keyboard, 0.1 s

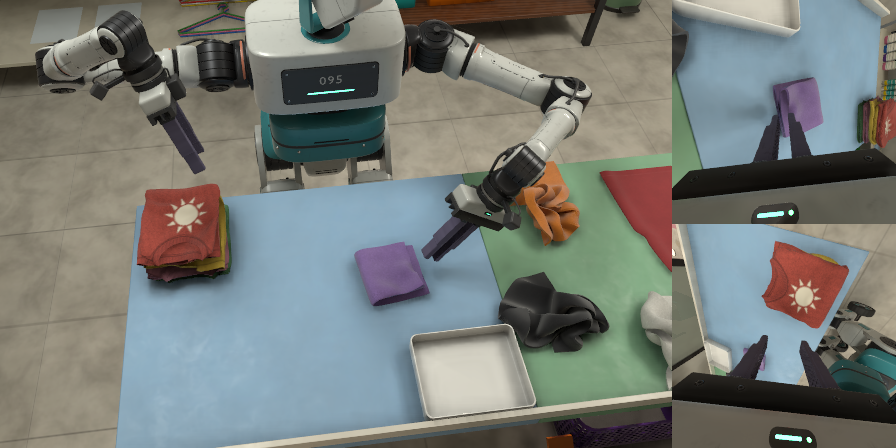R -274 874 816, 33 92 -21, -21 29 93, 60. L 188 1056 717, -56 81 -17, -80 -58 -14, 16. Base. Camera 1115, -1 80 60, 100 1 0

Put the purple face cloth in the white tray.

L> d1 r3 l1
